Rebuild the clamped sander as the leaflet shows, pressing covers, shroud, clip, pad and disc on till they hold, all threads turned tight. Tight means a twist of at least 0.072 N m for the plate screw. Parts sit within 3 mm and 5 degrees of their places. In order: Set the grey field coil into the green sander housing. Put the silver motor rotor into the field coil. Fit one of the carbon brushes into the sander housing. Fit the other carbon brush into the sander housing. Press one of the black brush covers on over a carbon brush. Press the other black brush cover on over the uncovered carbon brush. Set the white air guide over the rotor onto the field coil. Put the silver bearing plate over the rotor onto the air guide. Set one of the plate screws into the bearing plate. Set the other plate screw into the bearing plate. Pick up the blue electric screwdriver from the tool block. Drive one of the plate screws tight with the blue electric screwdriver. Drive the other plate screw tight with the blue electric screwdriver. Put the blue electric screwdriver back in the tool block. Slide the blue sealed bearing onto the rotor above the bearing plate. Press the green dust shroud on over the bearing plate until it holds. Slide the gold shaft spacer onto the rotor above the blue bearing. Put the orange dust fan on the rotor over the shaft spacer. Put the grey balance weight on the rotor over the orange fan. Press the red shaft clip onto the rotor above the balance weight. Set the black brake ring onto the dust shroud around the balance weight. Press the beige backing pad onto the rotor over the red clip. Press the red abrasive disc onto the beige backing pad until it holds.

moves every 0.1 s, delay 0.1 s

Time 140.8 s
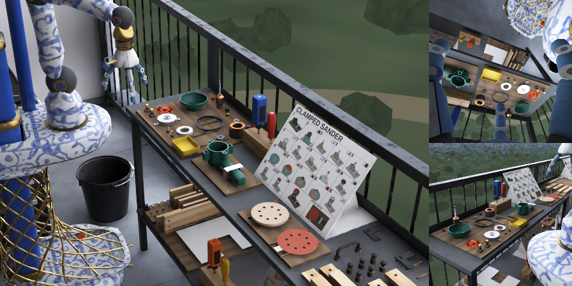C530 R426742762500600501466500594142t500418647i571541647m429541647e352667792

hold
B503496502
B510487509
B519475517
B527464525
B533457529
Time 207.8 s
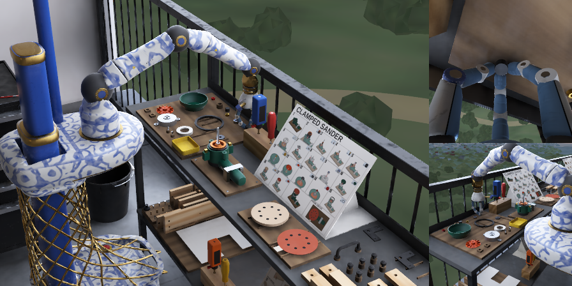C530 R534817837500600500452500588012t500483646i516510646m495502645e466717814

R499491497
R497482494500501500500
R493479488500502500500
R490480482500503500500
R486480473500505500500
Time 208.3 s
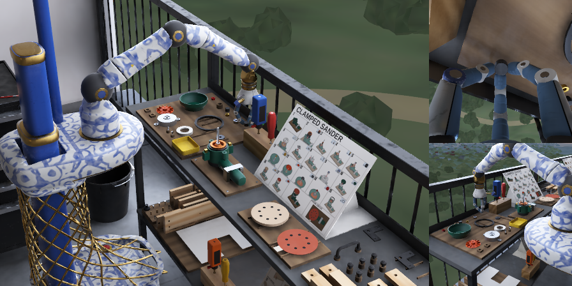C530 R532811834500600500454500589012t500483646i516510646m495503645e464712813

R481479465500507500500i497496497e483468488
R478479459500508501500
R476481456500508501500t500505498i495495497m503498498
R477483453499508501500m504498498
R478483452499508501500t500506497i494495497
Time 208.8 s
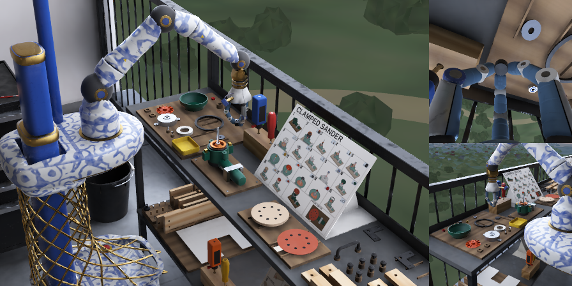C530 R522801814501600501466500594012t500483646i516510646m495502645e455695805

R481484451499508501500
R486486449500508500500
R493489448500506500500
R500492449499505501500t500504499i495495498m502499499
R503499458499504501500t500503499i496496498m501499500
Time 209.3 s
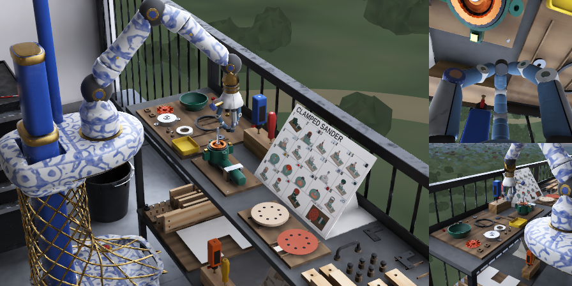C530 R515793788501600501478500598011t500484646i516510646m496502645e448685793

R504505470
R502506485
R501503495
hold
hold
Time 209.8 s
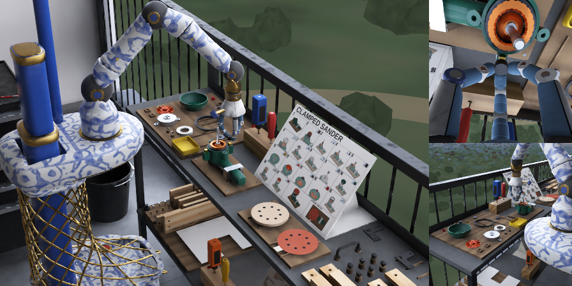C530 R516795777501600500481500598012t500483646i517510646m495503646e450686788

R500500500
R500503500499500501500
R500505501498500502500
R500506501498500502500
R499506501498500501500
R499505500
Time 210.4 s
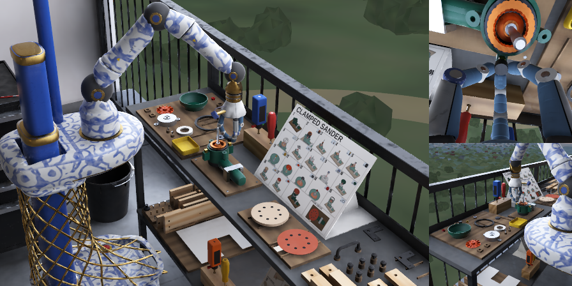C530 R516797777498600497481502598012t500483646i517510646m495503646e452687789

R500503500
R500503500
R500503500
R500503500e502502505
R500502500e502502505
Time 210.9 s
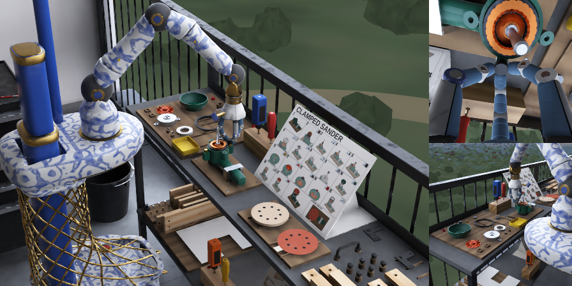C530 R516799777498600497481503598012t500483646i517510646m495503646e453688789

R500502501e501501502
R500502500
R500502500
hold
hold
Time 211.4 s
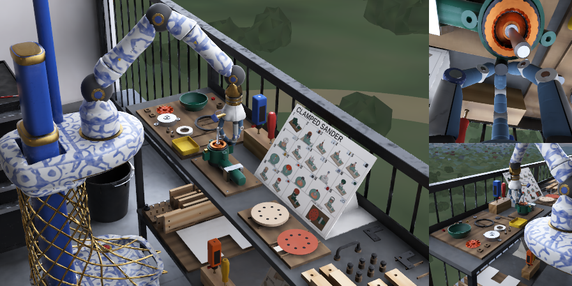C530 R516800778498600497481503598012t500483646i517510646m495503646e453689790

Ri497497498m501499499
Rt500502499i498499499
Rt500499500i501500500m499500500
Ri501500500m499501500
Rt500498500i502501500m498501500
Rt500498500i502501500m498502500
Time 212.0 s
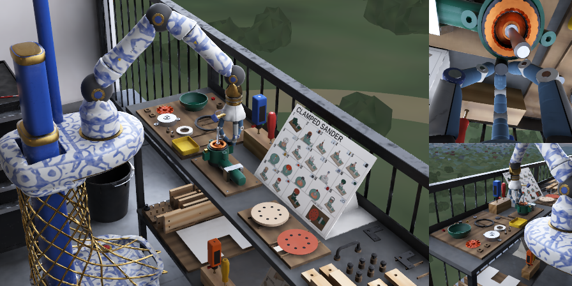C530 R516800778498600497481503598014t500482646i518510646m495503646e453689790

Rt500496500i503502500m496502500
Rt500495500i505503500m489506501
Ri503502500m487507501
Ri501500500m489506501
Ri498499500
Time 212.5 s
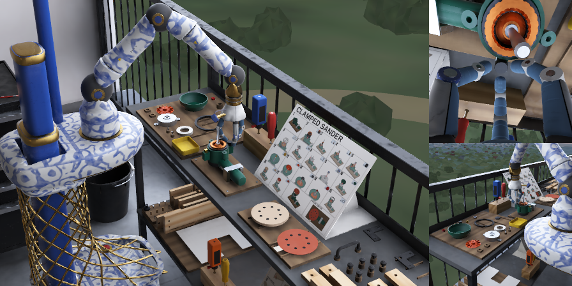C530 R516800778498600497481503598028t500477646i522513646m486508646e453689790

R500497500m497502500
R500493500
R499489500
R499488500
R500491500
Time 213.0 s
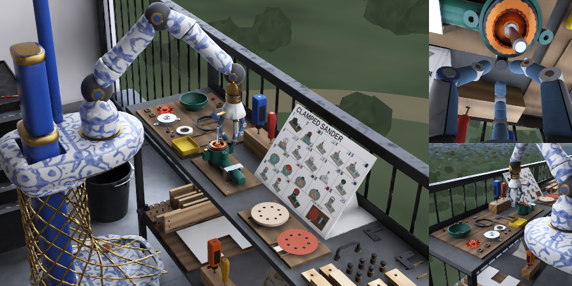C530 R516798778498600497481503598032t500476646i520512646m479512646e452688790

hold
hold
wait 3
R499500500
hold
hold
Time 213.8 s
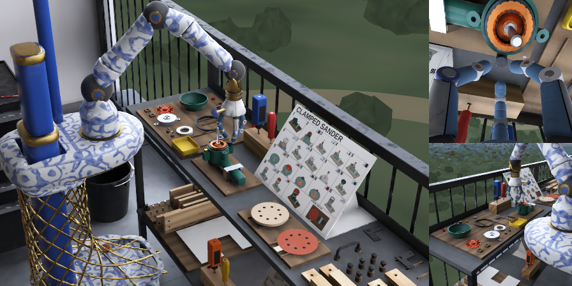C530 R516795778498600497481503598032t500476646i520512646m479512646e451687790

Rm501500500
Rt500504500i497498500m504498500
hold
Rt500504500m504498500
Rt500504500i497498500m504498500
Rt500504500m504498500
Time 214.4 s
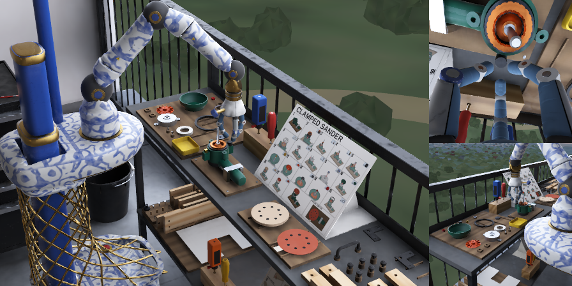C530 R516795778498600497481503598024t500480646i518510646m483510646e451687790

R500500500t500504500i497498500m504498500
Rt500504500i497498500m504497500
Rt500504500i497498500m504497500
Rt500504500i497498500m504497500
Rt500504500i497498500m504498500
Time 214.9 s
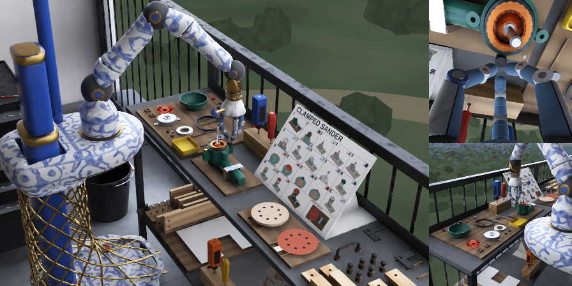C530 R516796778498600497481503598012t500487646i514508646m489506647e451687790

Rt500504500i497498500m505498500
Rt500504501i496498501m505498500
Rt500504501m505497500
Rt500505500i496498500
R497501498501500500500i495497499
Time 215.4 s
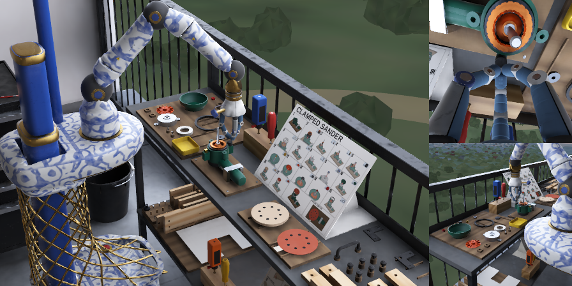C530 R516796778498600497481503598002t500492648i509505647m494504648e451687790

R493502495503500499500t500502499
R493505495503500498500t500506497i494497497m507495496
R496508497
R500510500
R500513500t500507497i493496496m508494495
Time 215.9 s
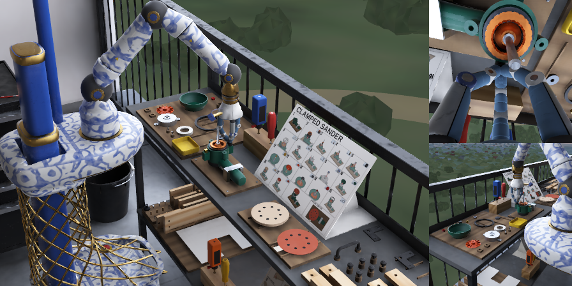C530 R514797776500600500481500598000t500493647i508504647m495504647e450686788

R499514500t500524485i473485478m528483476
Rt500536470i460477455m540475453
R499509500t500540462i457475443m544473440
R498505500t500539463i458476444m543473441
R498499500t500538464i458476445m543473442
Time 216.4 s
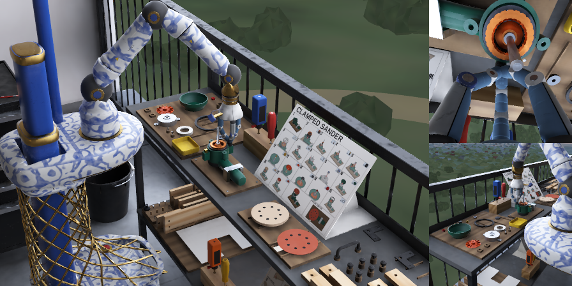C530 R514798776501600500481500598000t500496646i506503645m496504646e451686788

R498494500
R499493500
hold
hold
hold
R500495516500499500500t500536466i459476448m541473445
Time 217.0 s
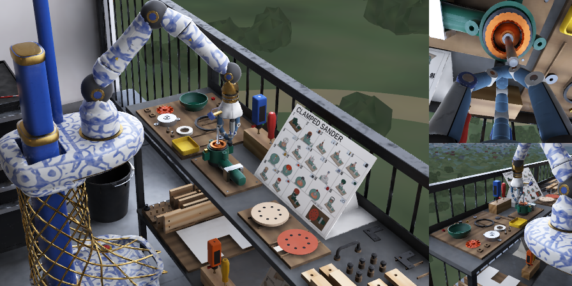C530 R514796776500600500481500598000t500496645i506503645m497505646e449685788

R500492533500498500500t500521481i471484470m529481468
R499497547500497500500t500494496i498500494m500498493
R499504553500496500500t500478501i516511501m482509501
R499508557500496500500t500479502i517512503m481511502
R499509558500496500500t500484503i515510504
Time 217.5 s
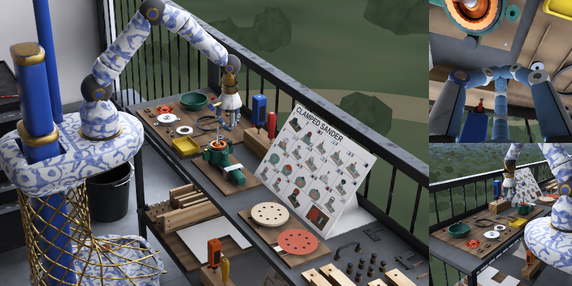C530 R513795794500600500477500597003t500489643i508504643m493505643e448685795

R499508558501496500500m492504502e501510527
R499508557501496500500t500499501
R499508558501496500500m499500500
R498509557500496500500t500501500i500499500
R499509557500496500500
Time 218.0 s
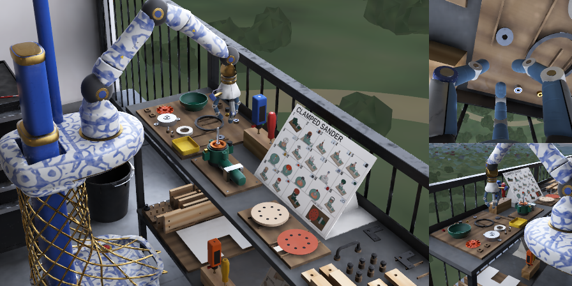C530 R512800824499600500470500595038t500473647i523514647m477514647e448690808

R499509558501496500500t500501500i499499500m501499500
R499508557501496499500t500501500
R498508557501496499500
R498508558501496500500
R499509555500496500500
